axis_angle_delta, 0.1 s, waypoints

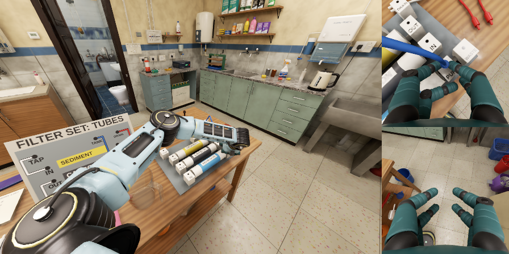R 538 -380 311, 67 -1 -74, -1 -100 0, 26, tips 18 -21 131, 19 21 131, -19 21 131, -19 -20 131. L 653 200 63, 44 32 -84, 49 -87 -7, 8, tips 18 11 130, 19 -13 130, -19 16 115, -19 37 132. Base. Head 37 34. Camera 124 52 571, 66 50 -57, 60 -80 0

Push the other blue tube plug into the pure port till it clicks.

right position: 0.1 0.0 0.0; gripper: 2.6; index: 0.0 0.0 0.0; middle: 0.0 0.0 0.0; ring: 0.0 -0.1 0.0
left position: -0.1 0.0 -0.8; rotation: 0.07 1.00 -0.06 0.8; gripper: 0.0; thumb: 0.0 -2.2 -1.2; index: 0.0 3.7 -2.6; middle: 0.0 0.0 0.1; ring: 0.0 0.0 0.0
base: 0.0 0.0 0.0
head: -0.1 0.1
